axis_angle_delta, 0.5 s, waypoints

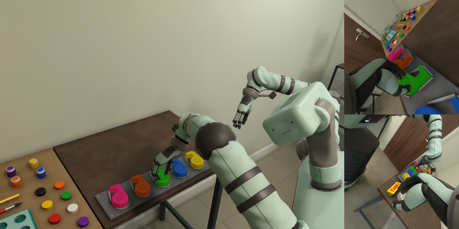R 420 -364 122, 0 0 -100, 26 97 0, 30, tips 12 18 105, 18 61 105, 3 60 106. L 589 -12 42, 1 -1 -100, -43 -90 0, 24, tips 13 -22 104, 18 -58 104, 4 -59 104. Base. Camera 254 632 689, 38 -78 -49, -88 -46 6

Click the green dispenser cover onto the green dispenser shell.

right position: 0.2 0.0 0.0; gripper: 3.0; thumb: 0.0 -0.1 0.0; index: 0.0 0.0 0.0; middle: 0.1 0.1 0.0
left position: 0.1 0.0 1.0; rotation: 0.72 0.69 0.03 0.7; gripper: 4.5; thumb: -0.2 1.2 0.1; index: 0.0 -0.6 0.1; middle: 0.0 -0.7 0.2
base: 0.0 0.0 0.0
